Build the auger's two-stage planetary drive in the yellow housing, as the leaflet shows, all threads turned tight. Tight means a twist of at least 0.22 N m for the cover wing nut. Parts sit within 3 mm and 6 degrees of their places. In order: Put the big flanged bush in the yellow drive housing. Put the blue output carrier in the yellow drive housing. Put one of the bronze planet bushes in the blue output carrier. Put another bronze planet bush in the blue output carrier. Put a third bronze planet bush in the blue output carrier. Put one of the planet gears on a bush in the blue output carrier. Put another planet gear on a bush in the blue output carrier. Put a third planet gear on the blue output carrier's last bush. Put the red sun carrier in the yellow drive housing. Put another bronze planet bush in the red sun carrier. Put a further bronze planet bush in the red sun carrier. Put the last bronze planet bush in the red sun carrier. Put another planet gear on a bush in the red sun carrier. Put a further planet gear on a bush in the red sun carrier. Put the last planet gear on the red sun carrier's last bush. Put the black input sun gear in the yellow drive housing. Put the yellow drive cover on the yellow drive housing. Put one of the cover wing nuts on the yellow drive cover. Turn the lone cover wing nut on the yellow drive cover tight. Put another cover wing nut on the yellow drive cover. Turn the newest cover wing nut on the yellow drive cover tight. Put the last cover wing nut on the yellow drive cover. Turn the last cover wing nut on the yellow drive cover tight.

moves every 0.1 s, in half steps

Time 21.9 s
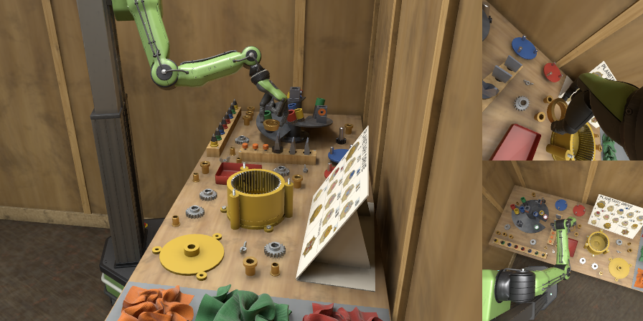C526 R524640613482596478594510467033t516514624i516579625m506545563r490543556e437600623

B526496435
B522497448
R500498500 B516497462
R500498502 B511498475
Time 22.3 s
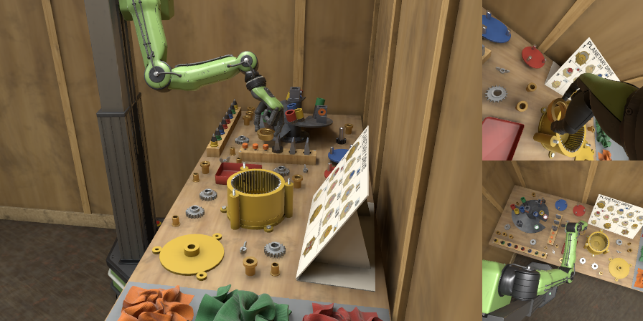C526 R519640596479596481588510454033t516514624i516579625m506545563r490543556e433600618

R500496502 B505498489
R499496504
hold
hold
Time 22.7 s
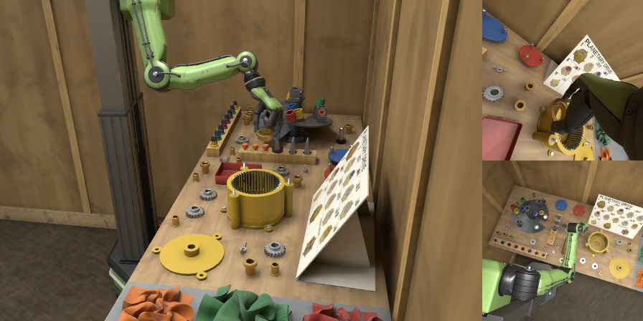C526 R518640595479596481588510453033t516514624i516579625m506545563r490543556e434600617

hold
hold
R498506484498504500500 B500500500
R492512465498510500500
